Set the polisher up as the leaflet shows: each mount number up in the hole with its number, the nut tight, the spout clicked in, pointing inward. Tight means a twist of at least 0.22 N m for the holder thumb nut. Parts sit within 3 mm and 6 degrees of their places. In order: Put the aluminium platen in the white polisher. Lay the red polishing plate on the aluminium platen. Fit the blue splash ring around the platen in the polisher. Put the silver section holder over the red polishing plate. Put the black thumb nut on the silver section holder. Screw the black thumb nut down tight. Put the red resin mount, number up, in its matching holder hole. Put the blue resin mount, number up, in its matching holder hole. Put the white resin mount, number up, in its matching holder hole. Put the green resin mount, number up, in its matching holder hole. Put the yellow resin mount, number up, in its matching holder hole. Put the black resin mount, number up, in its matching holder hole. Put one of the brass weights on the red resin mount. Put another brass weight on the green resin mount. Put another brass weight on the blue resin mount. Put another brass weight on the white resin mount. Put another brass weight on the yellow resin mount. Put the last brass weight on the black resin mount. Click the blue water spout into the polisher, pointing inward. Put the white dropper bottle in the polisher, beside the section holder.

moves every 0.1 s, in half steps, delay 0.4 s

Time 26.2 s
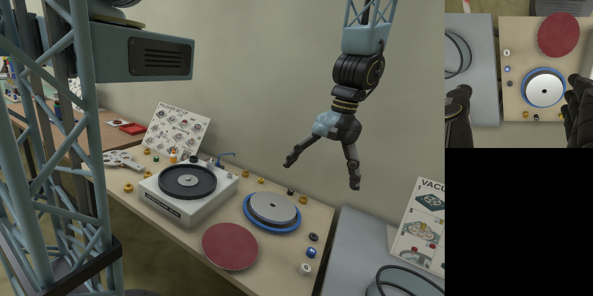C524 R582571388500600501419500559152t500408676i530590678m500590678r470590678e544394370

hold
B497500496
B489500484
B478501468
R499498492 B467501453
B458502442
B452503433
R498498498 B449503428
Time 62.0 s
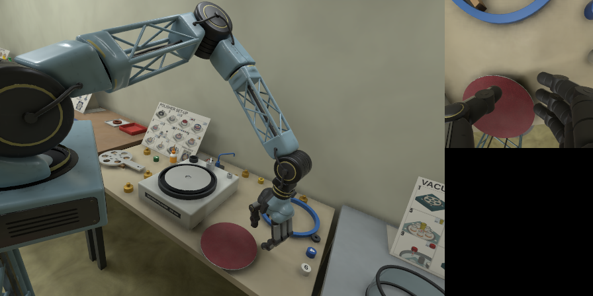C524 R554638390492599511560513421056t500459676i530538678m500539678r470538678e488491429

R498550504500494500500
R498558504e515542506
R500542502e510534505
R498526502
R500518500
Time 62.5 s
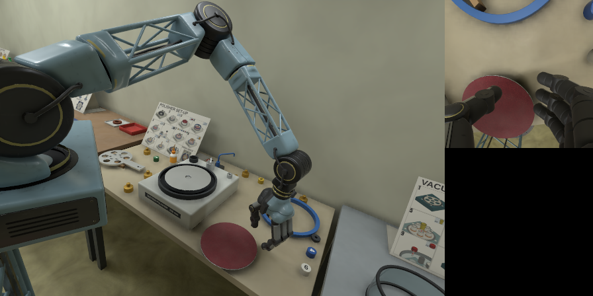C524 R554639390492599511560513421056t500459676i530538678m500539678r470538678e489491429

R500512500
R500512498
R500512498
R500516498
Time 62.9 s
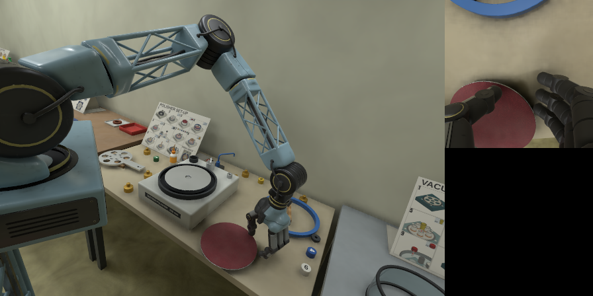C524 R553649390492599510562513423056t500459676i530538678m500539678r470538678e492499430

hold
R498508500t500501500
hold
hold
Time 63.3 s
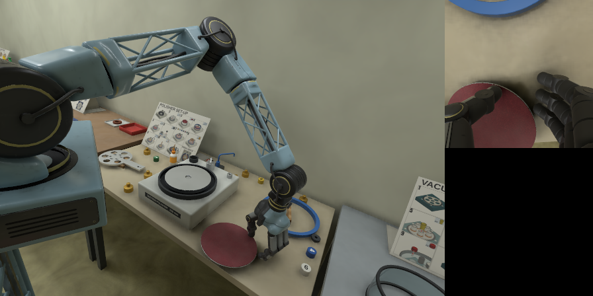C524 R553651390491599511562514422057t500459676i530538678m500539678r470538678e493500430

hold
R496502498498510498500
R492502495496520498500
R490502495496528498500e485500512
R490502495494528497500
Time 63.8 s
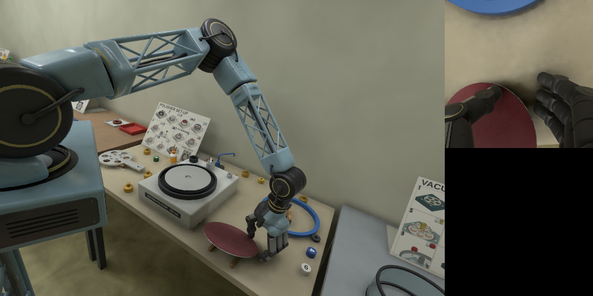C524 R553652390491599511561514422057t500459676i530538678m500539678r470538678e493500429

R490502495494528497500t500501501
R490502495496526498500
R492502497498518498500
hold
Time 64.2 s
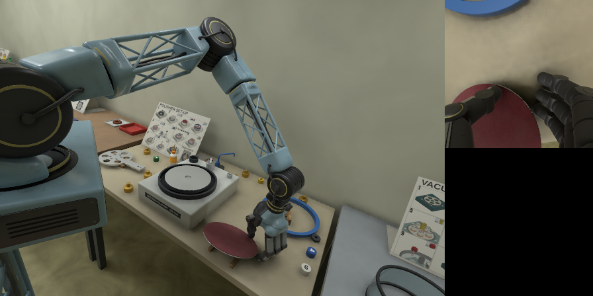C524 R552652390493599511552513416056t500459676i530538678m500539678r470538678e492500430

R500500500506502503500
R502496498515504506500
R505492494525504509500e553488454
R503486492529500511500
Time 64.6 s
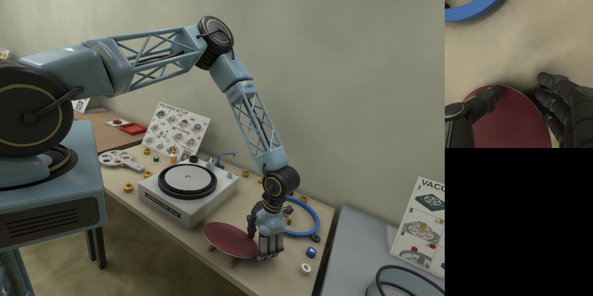C524 R551651389496599510537511408056t500459676i530538678m500539678r470538678e491499431

R498484496527494513500t500501499
R496486498521488514500t500500499
R492488501516476516500r500499499
R488488501513468513500t500499500e526512479
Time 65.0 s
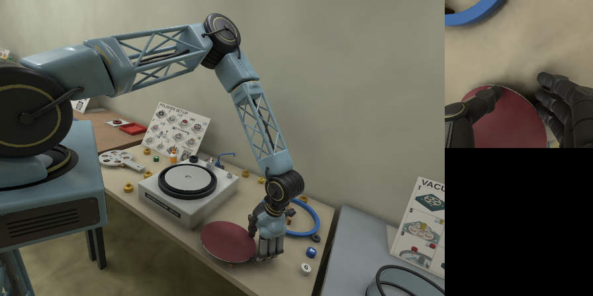C524 R551651389493598520534521408056t500459677i530538678m500539678r470539678e497497426

R486490500511464513500r500499499e520514486
R484490500511462513500r500499500e517516488
R486492500509462513500e515516490
R488492499507462513500t500502500i500498500m500498500r500500501e511516495
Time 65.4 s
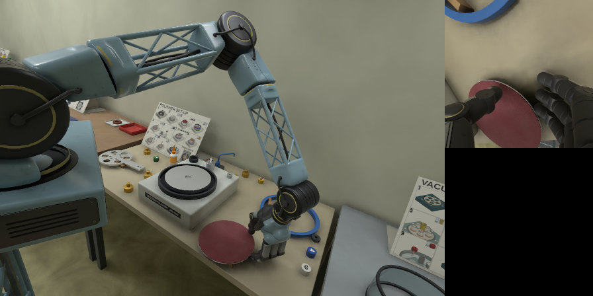C524 R550647389480592534541539418056t500460676i530538678m500539678r470539678e507497416

R488496499505462511500t500503500m500499500r500499500e506518501
R488498497503462510500t500507498i500496499m500496499r500497499e504522504
R490498497503462510500t500514497i500493499m500493499r500493499e501522506
R490498495501462508500t500514496i500493498m500493498r500492498e497518510
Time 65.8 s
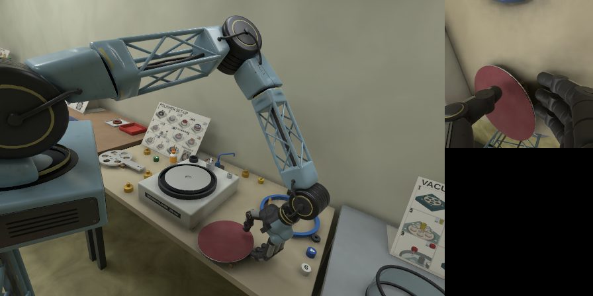C524 R546645389464588532557548434056t500459676i530538678m500539678r470539678e510500414

R490500495501464506500t500516495i500492498m500492498r500491498e493516513
R490500495499464506500t500508498i500496499m500496499r500495499e490518517
R492500495500462504500t500508499i500493500m500493500r500492500e488518519
R492500495500464502500t500504500m500494500e484512520
